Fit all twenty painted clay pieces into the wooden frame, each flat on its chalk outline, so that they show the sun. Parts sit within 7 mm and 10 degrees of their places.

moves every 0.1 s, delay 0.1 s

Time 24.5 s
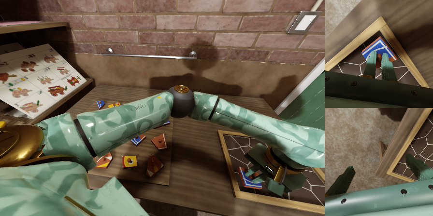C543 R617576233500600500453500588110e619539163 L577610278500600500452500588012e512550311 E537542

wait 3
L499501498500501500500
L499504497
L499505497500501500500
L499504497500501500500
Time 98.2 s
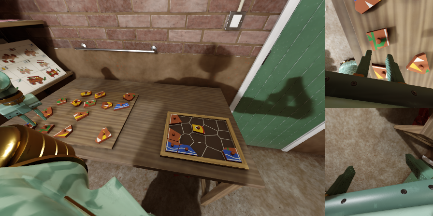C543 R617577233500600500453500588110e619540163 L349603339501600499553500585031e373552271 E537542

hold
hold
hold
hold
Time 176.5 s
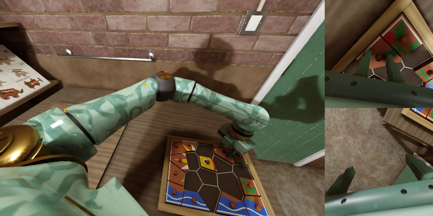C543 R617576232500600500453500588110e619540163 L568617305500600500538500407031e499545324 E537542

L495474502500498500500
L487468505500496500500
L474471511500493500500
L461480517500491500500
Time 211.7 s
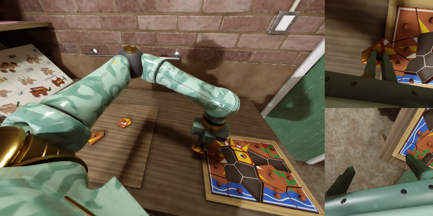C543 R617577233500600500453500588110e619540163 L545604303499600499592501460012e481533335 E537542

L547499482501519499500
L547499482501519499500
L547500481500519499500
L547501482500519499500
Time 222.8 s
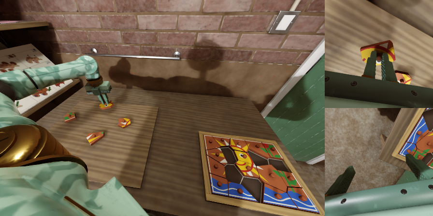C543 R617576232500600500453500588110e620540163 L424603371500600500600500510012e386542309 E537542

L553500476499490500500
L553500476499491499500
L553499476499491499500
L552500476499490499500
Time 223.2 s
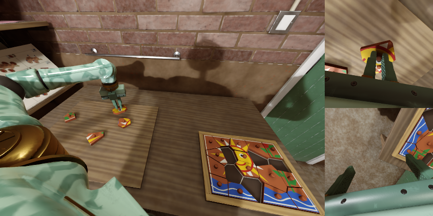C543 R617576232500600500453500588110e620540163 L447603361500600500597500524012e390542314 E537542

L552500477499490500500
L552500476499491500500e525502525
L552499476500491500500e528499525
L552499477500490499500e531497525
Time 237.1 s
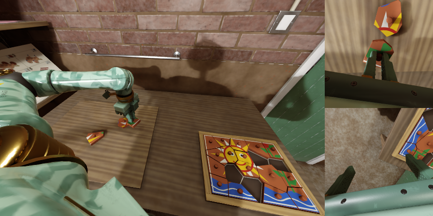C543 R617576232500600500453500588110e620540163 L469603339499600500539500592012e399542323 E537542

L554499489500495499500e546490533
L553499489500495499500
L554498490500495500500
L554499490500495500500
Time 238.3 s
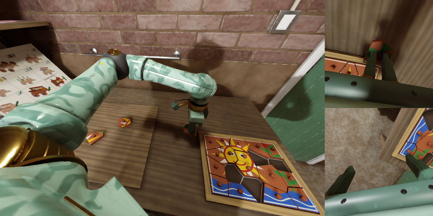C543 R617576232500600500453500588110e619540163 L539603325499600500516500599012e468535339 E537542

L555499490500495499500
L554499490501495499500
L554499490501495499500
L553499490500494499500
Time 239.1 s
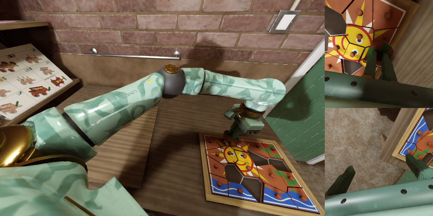C543 R617576232500600500453500588110e619540163 L580603316499600499501501600012e507539316 E537542

L509499499
hold
hold
hold
hold
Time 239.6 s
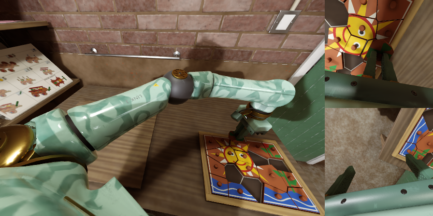C543 R617576232500600500453500588110e619540163 L582603315500600500500500600012e509540314 E537542

hold
B500494500
B501483500
B502471500
B502462500
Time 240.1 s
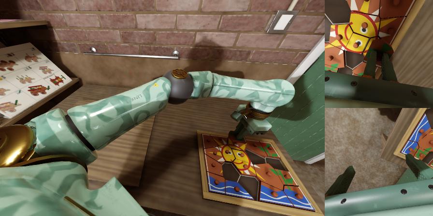C543 R617576232500600500453500588110e620540162 L582602315500600500500500600012e510540314 E537542

B502455500
B502451500
B502450500
B502452500
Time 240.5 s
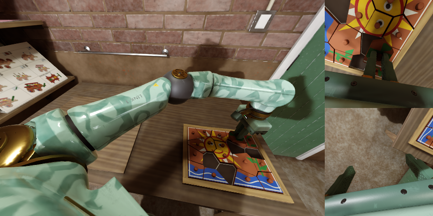C543 R617576232500600500453500588110e619540163 L582603316500600500500500600012e509540314 E537542

B502457500
B502465500
B501476500
B500488500
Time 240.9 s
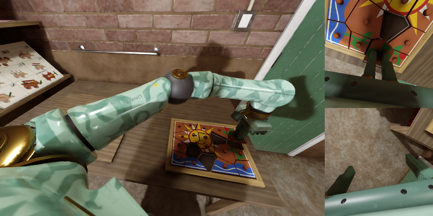C542 R617576232500600500453499588110e619540163 L582603316500600500500500600012e509540314 E537542

hold
hold
hold
hold
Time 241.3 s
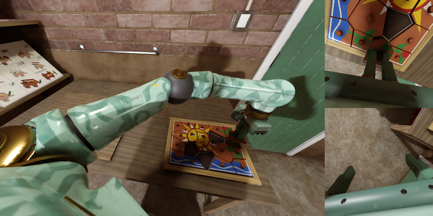C543 R617576232500600500453500588110e620540163 L582603315500600500500500600012e510540314 E537542

hold
hold
L499500500
L501505499
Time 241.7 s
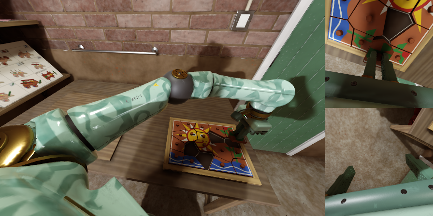C543 R617576232500600500453500588110e619540163 L582603315500600500500500600012e509540314 E537542

L502510498
L501514499
L500514500
L500511500
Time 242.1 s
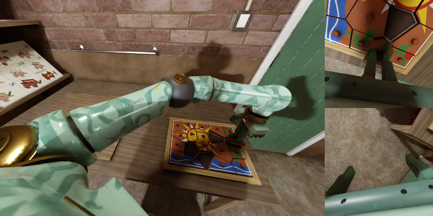C543 R617576232500600500453500588110e619540163 L583608315500600500500500600012e510543313 E537542

L500507500
L499505499
hold
L500500500
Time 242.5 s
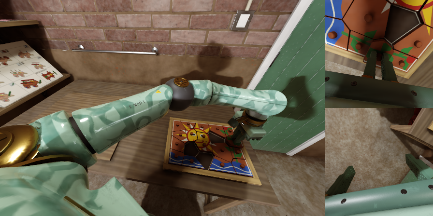C543 R617576232500600500453500588110e619540163 L583611315500600500500500600012e510545313 E537542

hold
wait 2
L499500500
L500501502
L500502502
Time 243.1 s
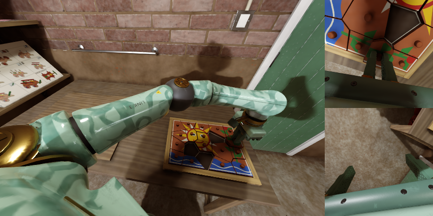C543 R617576232500600500453500588110e619540163 L583611315500600500500500600012e511546312 E537542

L500502501
L500503501
L500504501
L500505500
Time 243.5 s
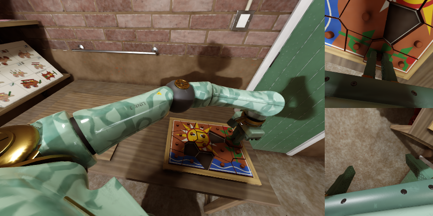C543 R617576232500600500453500588110e619540163 L583613316500600500500500600012e511547312 E537542

L500505499
L500505499
L500504500
L500503500
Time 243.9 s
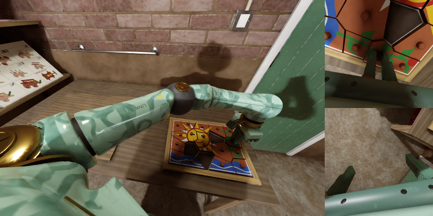C543 R617576232500600500453500588110e619540163 L583615316500600500500500600012e511548311 E537542

L499502500
L499502500
L499502500
L500499500
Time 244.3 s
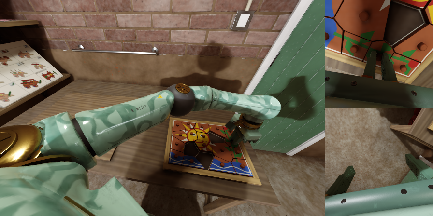C543 R617576232500600500453500588110e619540163 L583616316500600500500500600012e512549311 E537542

hold
hold
L499499499
hold
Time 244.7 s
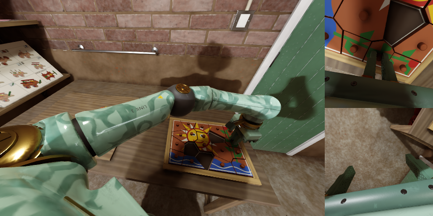C543 R617576232500600500453500588110e619540163 L583616316500600500500500600012e511549311 E537542

hold
L500499500500500500519
hold
hold
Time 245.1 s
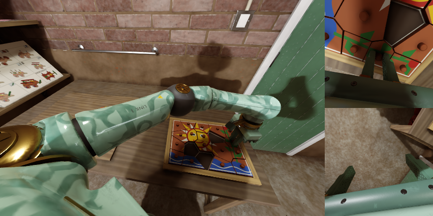C543 R617576232500600500453500588110e619540163 L583616316500600500500500600031e512549311 E537542

hold
hold
L499492499
L498481500
L492471501500501500500
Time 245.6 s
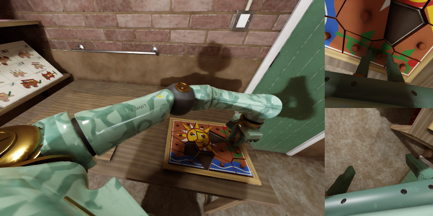C543 R617576232500600500453500588110e619540163 L583613316500600500500500600031e511547312 E537542

L482466502
L467471505500501500500
L453481506499502500500
L445491507499503501500
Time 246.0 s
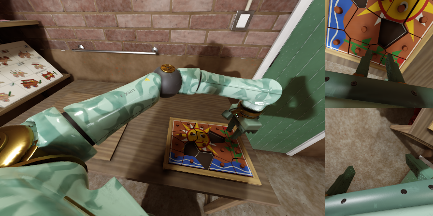C543 R617576232500600500453500588110e619540163 L570601318501600501502499600031e497538325 E537542

L443497508e450488530
L443500508499502501500
L443500508499502501500
L443501508499503501500
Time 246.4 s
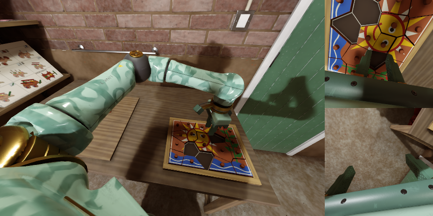C543 R617576232500600500453500588110e619540163 L546600322501600500506500600031e475534337 E537542

L443500508
L443500508500502501500
L443500508500503501500
L442501508
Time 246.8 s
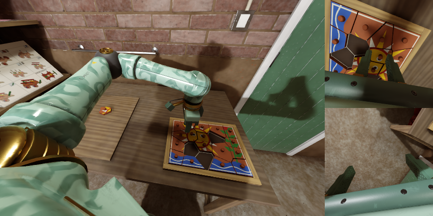C543 R617576232500600500453500588110e619540163 L522600326501600500509499600031e451534341 E537542

L442501508499502501500
L443500508500503501500
L443500508500503501500
L443500508500502501500
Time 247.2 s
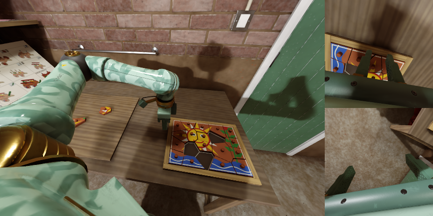C543 R617576232500600500453500588110e619540163 L498600330501600500513500599031e425537337 E537542

L443500508500502501500
L443501508500502501500
L443501508499502500500
L443500508499503500500
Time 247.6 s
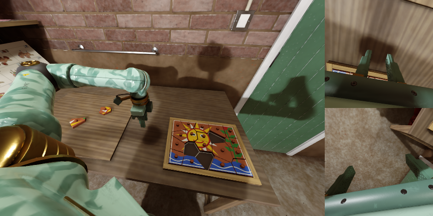C543 R617576232500600500453500588110e619540163 L474600334501600500516500599031e401541324 E537542

L443500508500503501500
L443501505
L443501502500502501500e466511453
L442500499500503501500e469512449
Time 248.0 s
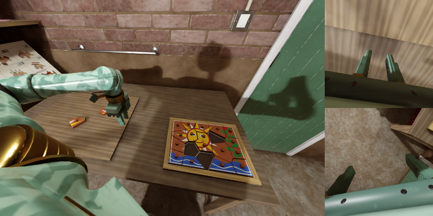C543 R617576232500600500453500588110e619540163 L449600337501600500519500598031e383545305 E537542

L442500497e475515449
L442501496500502500500e481513449
L443501495500503500500e486511452
L442501495e490510455
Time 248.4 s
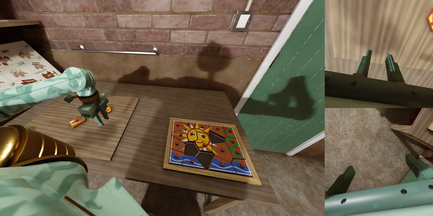C543 R617576232500600500453500588110e620540163 L425601336501600500523500597031e375551283 E537542

L442500496500502501500e494512460
L442500496500503501500e497513465
L443501496
L443501495500502501500
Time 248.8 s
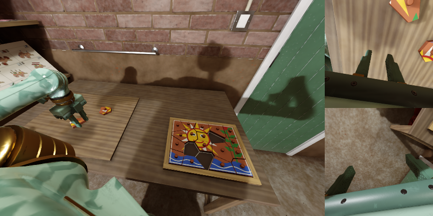C543 R617576232500600500453500588110e620540163 L400601334501600500526500597031e373556267 E537542

L442500495501503501500e502511481
L442500496e503514488
L442501496500502501500
L442501496500503501500
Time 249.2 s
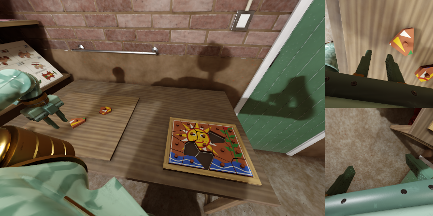C543 R617576232500600500453500588110e619540163 L376600333501600500529500596031e374560261 E537542

L442500495e502508502
L442500495500502501500e502508508
L442500496500503501500e502507514
L442501496e502506521
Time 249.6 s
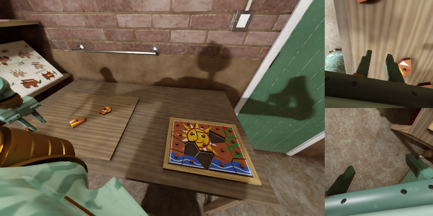C543 R617576232500600500453500588110e620540163 L354600332501600500532500595031e374562263 E537542

L443501496500502502500
L448502496500503502500
L454504496
L466506497500502501500
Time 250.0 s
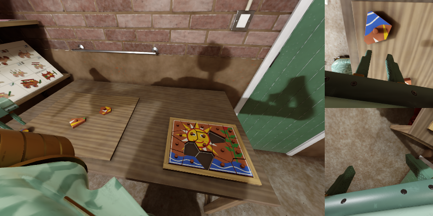C543 R617576232500600500453500588110e620540163 L329601330501600500536500593031e375562277 E537542

L479508498
L489505499500501502500
hold
hold
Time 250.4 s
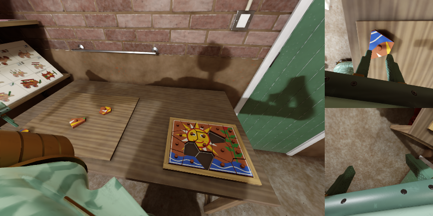C543 R617576232500600500453500588110e620540163 L323603330500600500537500593031e376560281 E537542

hold
L498508501
L497515501
L498518501
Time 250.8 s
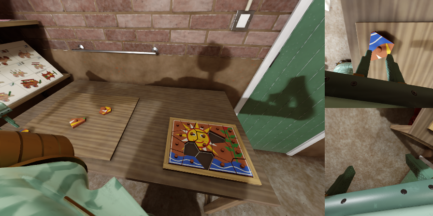C543 R617576232500600500453500588110e620540163 L323607330500600500537500593031e376561282 E537542

L499517500
L500514500
L500510500
L500506500
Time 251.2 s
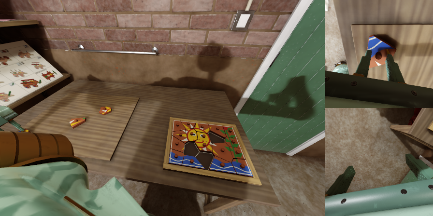C543 R617576232500600500453500588110e620540163 L322613330500600500537500593031e377563282 E537542

L500503500
hold
hold
L500500499500500500469
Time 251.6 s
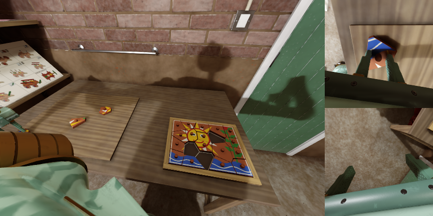C543 R617576232500600500453500588110e620540163 L322614330500600500537500593031e377564282 E537542

hold
hold
hold
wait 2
L500490500
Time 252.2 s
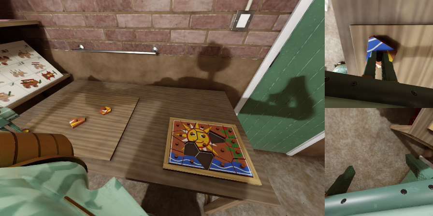C543 R617576232500600500453500588110e620540163 L322614330500600500537500593013e377564282 E537542

L502481500
L514476501500498500500
L528476502500496499500e500510480
L540482503500495499500e500512475
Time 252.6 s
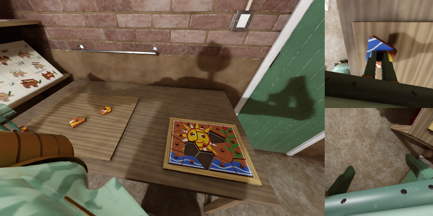C543 R617576232500600500453500588110e620540163 L327606330499600500535500594013e376565277 E537542

L549490504500493499500
L554497503500492499500
L555499502500493498500
L555500502499493498500e498494482
